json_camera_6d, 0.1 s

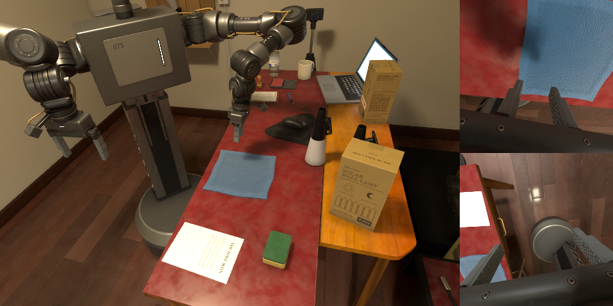R -401 1 771, 8 77 63, -98 -6 21, 110. L 35 -67 1095, -4 81 59, -33 54 -77, 42. Camera 757, -8 -77 -63
{"right": {"position": [-0.401, 0.001, 0.771], "rotation": [-0.201, 0.634, -0.747, -0.976, -0.065, 0.207], "gripper": 0.110}, "left": {"position": [0.035, -0.067, 1.095], "rotation": [0.943, 0.225, -0.243, -0.329, 0.545, -0.771], "gripper": 0.042}}

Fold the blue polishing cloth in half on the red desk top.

{"right": {"position": [-0.401, 0.002, 0.771], "rotation": [-0.201, 0.634, -0.746, -0.976, -0.065, 0.207], "gripper": 0.110}, "left": {"position": [0.004, -0.068, 1.132], "rotation": [0.948, 0.275, -0.163, -0.296, 0.562, -0.772], "gripper": 0.042}}
